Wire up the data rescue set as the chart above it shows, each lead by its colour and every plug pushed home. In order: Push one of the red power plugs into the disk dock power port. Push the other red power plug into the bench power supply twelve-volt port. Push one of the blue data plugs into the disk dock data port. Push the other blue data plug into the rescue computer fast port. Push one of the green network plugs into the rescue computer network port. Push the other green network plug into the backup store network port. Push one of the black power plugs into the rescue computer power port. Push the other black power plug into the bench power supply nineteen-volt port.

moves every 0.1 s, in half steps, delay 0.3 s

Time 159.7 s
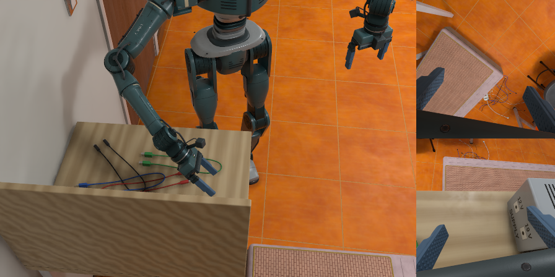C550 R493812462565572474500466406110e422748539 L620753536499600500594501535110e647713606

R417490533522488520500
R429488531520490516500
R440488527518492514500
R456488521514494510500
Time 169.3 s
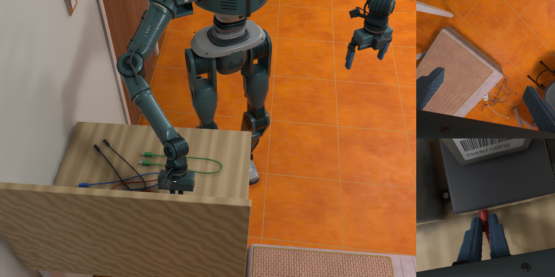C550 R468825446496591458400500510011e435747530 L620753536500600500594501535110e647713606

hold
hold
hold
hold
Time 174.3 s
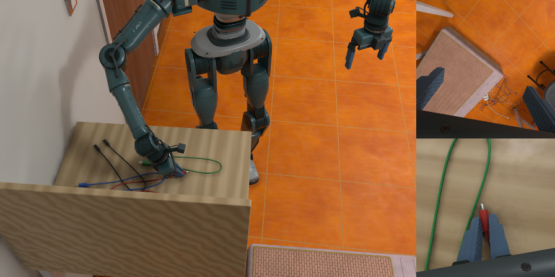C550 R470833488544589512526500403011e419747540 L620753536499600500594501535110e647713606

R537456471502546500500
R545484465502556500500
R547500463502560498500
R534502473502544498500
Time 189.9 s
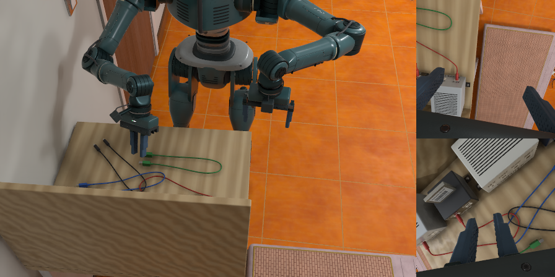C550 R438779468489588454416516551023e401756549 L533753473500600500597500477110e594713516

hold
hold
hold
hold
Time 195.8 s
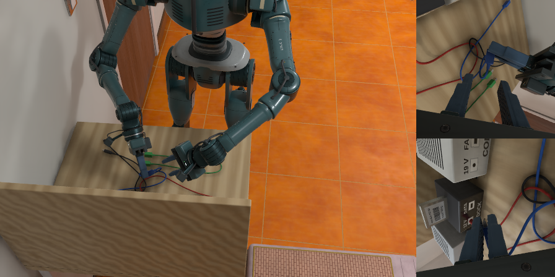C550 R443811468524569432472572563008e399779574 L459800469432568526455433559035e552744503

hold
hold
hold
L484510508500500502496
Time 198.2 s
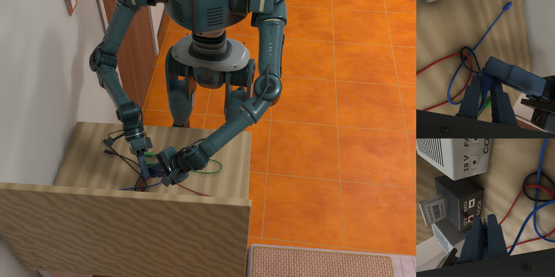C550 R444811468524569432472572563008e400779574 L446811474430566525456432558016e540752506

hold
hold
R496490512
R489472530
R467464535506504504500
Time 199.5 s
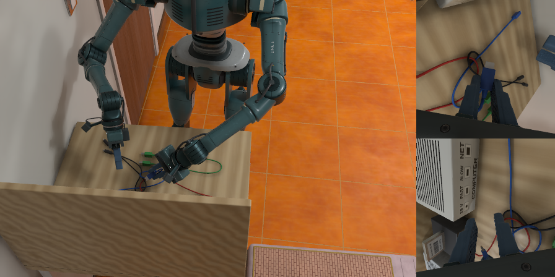C550 R416804473500588453476546586025e392768567 L447813471432573507443442557016e546745503

R434500493526512512500 L516512482482466478500e472474496
R444500493522512510500 L518514480478460474500e468492501
R462500495514508506500 L518512476477458472500e458500505
R482500500 L520510476479456470500e446504509
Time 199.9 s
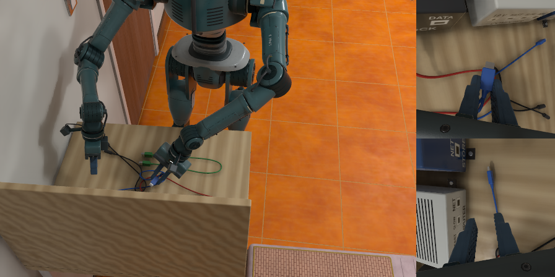C550 R399804471486595473483524595025e393761559 L449815468443580482424458550016e543735500

R496500500 L522516474481458468500
L519526468485464470500
L515534464490472478500
R500500500502500500500 L507534468496486488500
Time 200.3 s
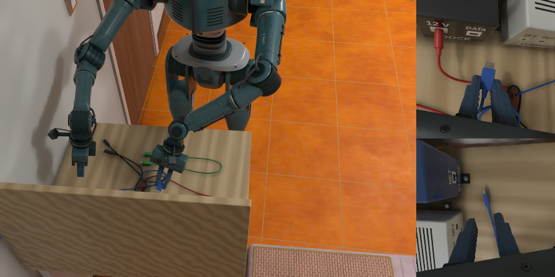C550 R391804470480597485487512598025e396756553 L453818464470585456406482529016e534734501

R500500500 L500526476
L498510488500500500500
L500502498
hold
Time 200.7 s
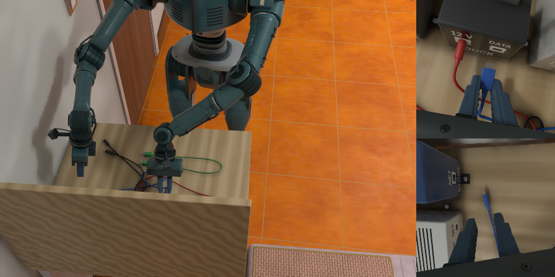C550 R391804470480597486487512598025e396756553 L456825457495584446400500510016e522740506

hold
L492502490
L484506482
L484504484
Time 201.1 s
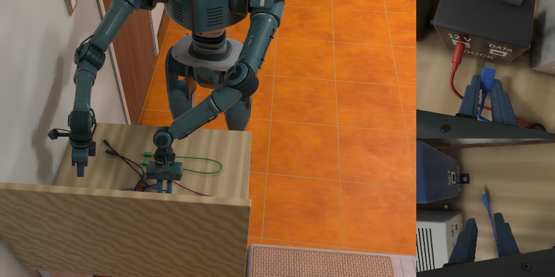C550 R391804470480597486487512598025e396756553 L456826455495584446400500510016e521742506

L494502486
L498500486
L500500486
hold
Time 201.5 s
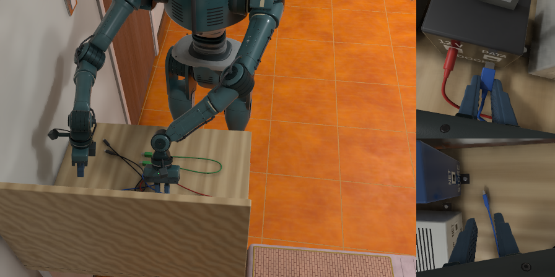C550 R391804470480597486487512598025e396756553 L454827452495584446400500510016e517744509

L500500492
hold
hold
L500500488
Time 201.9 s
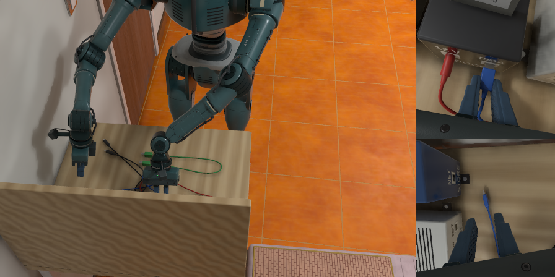C550 R391804470480597486487512598025e396756553 L453827451495584446400500510016e516744509

L500500484
L498500482
L498500480
hold
hold
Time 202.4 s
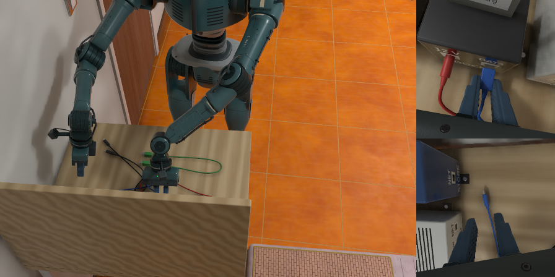C550 R391804470480597486487512598025e396756553 L453827450495584446400500509016e515745510

L500500496
L502500500
L502498502
hold
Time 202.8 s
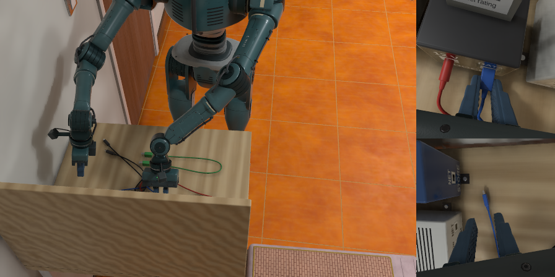C550 R391804470480597486487512598025e396756553 L453827449495584446400500509016e515745510

hold
L500498502500498500512
hold
hold
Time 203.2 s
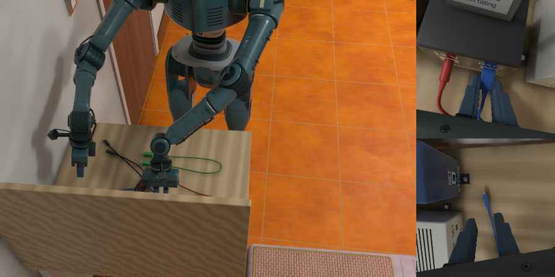C550 R391804470480597486487512599025e396756553 L453827449494584446401500510016e516745510

hold
hold
hold
R520488488498492502500 L500484512
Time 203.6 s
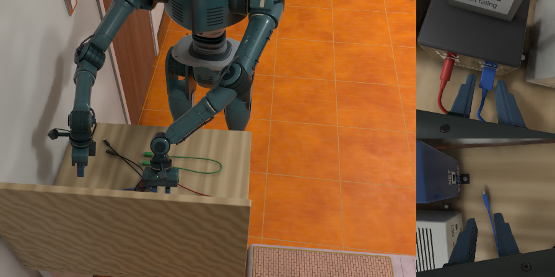C550 R391804470480597486487512598025e396756553 L453827449495584446400500509028e516745510

R542476475498484502500 L502466522
R563464465496478502500 L505448530
R573458459496474502500 L505438538
R579452455496472502500 L503436542
R579452453496472502500 L503442538e518450484
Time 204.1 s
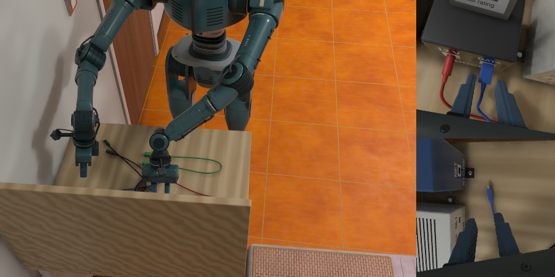C550 R397801466480597483480513597025e399754550 L454822453495584446400500509028e520739506

R577456455496472500500 L504456528
R571460459496474500500 L502468520
R555468469496480500500 L500484510
R538478479496486500500
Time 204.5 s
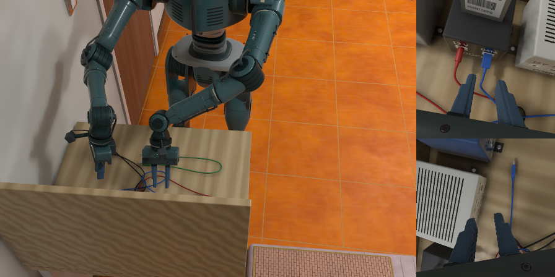C550 R412792458482596477462515591025e405750544 L454810460494584446400500509028e524730503

R520488488
R506496496500498500500
hold
hold
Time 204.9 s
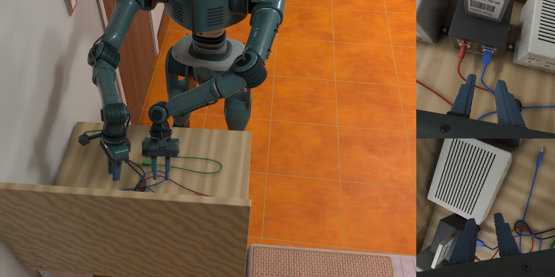C550 R424785451486595472448517584025e412744539 L455806463495584446400500509028e525727502

Re506508500
Re514516502
Re520520502
Re520518500
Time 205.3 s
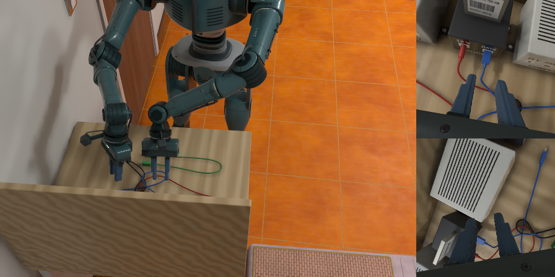C550 R425784451486595472447517583025e413744538 L455806463495584446400500509028e525727502

Re520518500
hold
hold
hold
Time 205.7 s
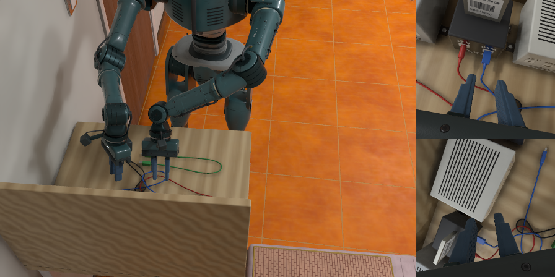C550 R425784451487595472447517583025e417747538 L455806463495584446400500509028e525727502

hold
B504496493
B512488480
B521480465
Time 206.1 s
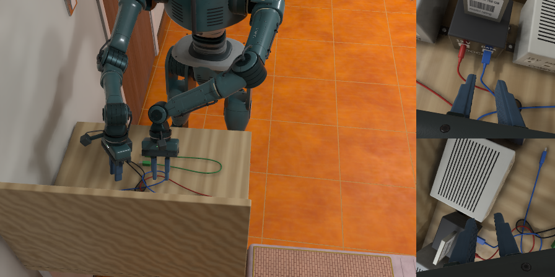C550 R425784451486595472447517583025e418749538 L455806463495584446400500509028e525727502

B526475457
B525476459
B519481469
B510490483
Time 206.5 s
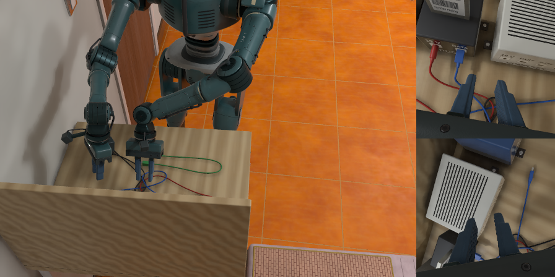C550 R407784452484595473453517587025e409749540 L437806462491584446401500517028e514727497

hold
hold
hold
hold
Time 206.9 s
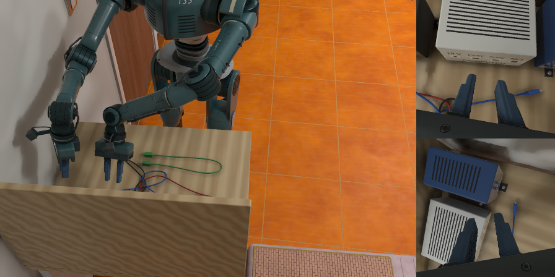C550 R385785455483595474461517590025e392749543 L416806463487584447403500524028e493727490

hold
hold
hold
R498520510500506496513
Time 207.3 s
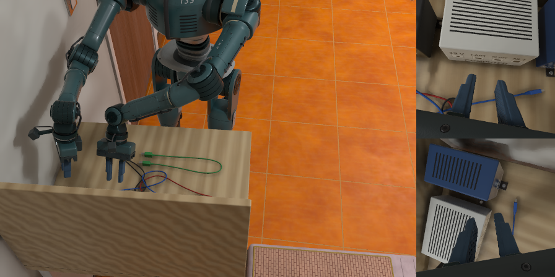C550 R387784455482595474460517590025e393749543 L418806463487584447403500524028e494727490

R496544522502510492500e478518520
R493568534502516488500e463524531
R491578538500518486500e459528537
R493586542500520484500
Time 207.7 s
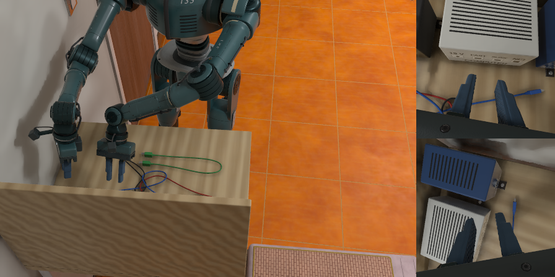C550 R386789457484596475464518592037e391751545 L418806463487584447403500524028e494727490

R493586538500520486500
R496584528500516488500
R494580518500512490500
R496564506
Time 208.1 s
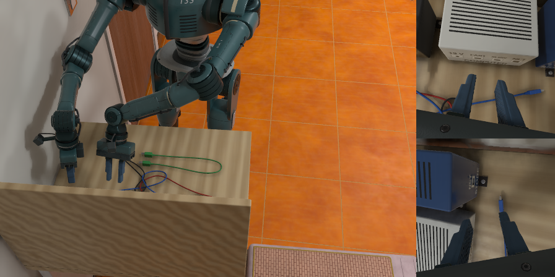C550 R385805465490597477478520596038e385757551 L418806463487584447403500524028e493727490

R498544498500502498500
R500522498
hold
R500500500
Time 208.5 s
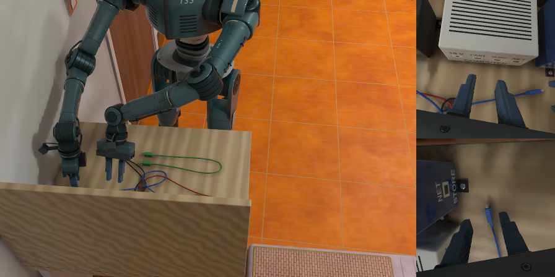C550 R384821467494597478487521597038e387763555 L418806463487584447403500524028e493727490

hold
R498502498500500500479
R496518496
R494534496
R496540494
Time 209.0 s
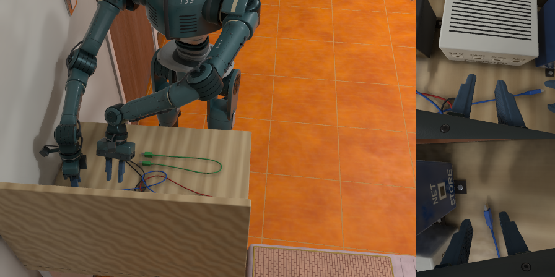C550 R384822467494597478487521597038e387763555 L418806463487584447403500524028e493727490

R496536494
R498528494
R498522496
R500512496
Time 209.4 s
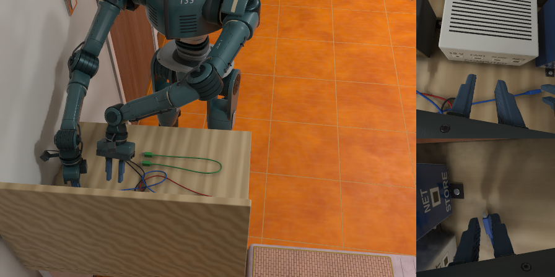C550 R383828466494597478487521597017e390763553 L418806463487584447403500524028e493727490

hold
hold
R500500502500500500483
R500500502
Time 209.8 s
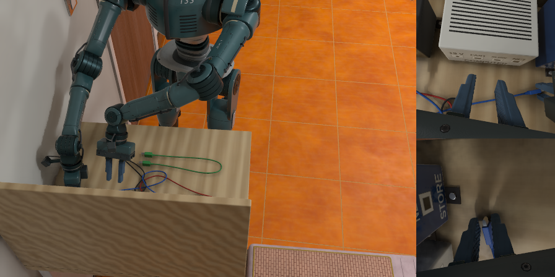C550 R382833465494597478487521597017e393762550 L418806463487584447403500524028e493727490

hold
hold
hold
hold
